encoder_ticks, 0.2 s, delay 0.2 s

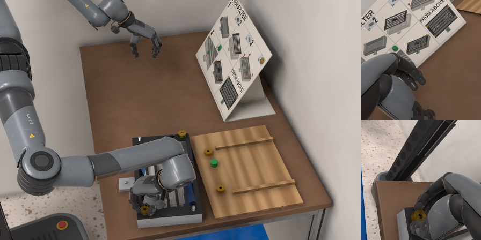R joints -13 73 -2 99 103 -97 -119, 317 -472 69, -1 0 -100, -55 83 0, 17, tips 17 31 123, 25 65 124, 6 65 125, -14 43 56. L joints 67 69 -88 118 40 -47 67, 573 131 154, -1 2 -100, -95 32 2, 46, tips 17 -16 124, 26 -78 125, 6 -78 125, -15 -78 121. Torso joints 757. Base. Camera -22 -1447 1307, 32 68 -66, 90 -43 -1
1900,2873,2030,3172,3223,939,691,17,17,31,123,25,65,124,6,65,125,-14,43,56,2805,2829,1049,3390,2501,1513,2813,46,17,-16,124,26,-78,125,6,-78,125,-15,-78,121,757,0,0,2048

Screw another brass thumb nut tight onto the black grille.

1691,2817,2227,3237,3267,1175,1038,1,21,62,110,24,49,119,6,47,117,-13,43,56,2805,2828,1049,3387,2503,1515,2811,46,17,-15,124,26,-78,125,6,-79,124,-15,-79,121,757,0,0,2047
